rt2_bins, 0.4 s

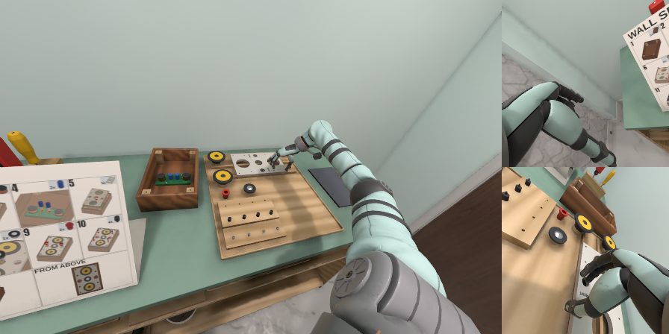R 479 -593 91, 0 0 -100, 73 68 0, 42, tips 13 12 104, 18 66 105, 3 67 105. L 479 453 317, 14 3 -99, -97 -20 -14, 61, tips 13 11 103, 13 -89 104, 5 -37 63. Base. Head -43 29. Camera 182 -61 528, 51 -60 -62, -66 -73 16

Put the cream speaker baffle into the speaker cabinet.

0 128 127 127 128 128 128 121 128 128 128 128 128 128 128 128 128 128 127 128 128 128 128 62 128 128 128 128 128 128 128 128 128 92 44 162 128 128
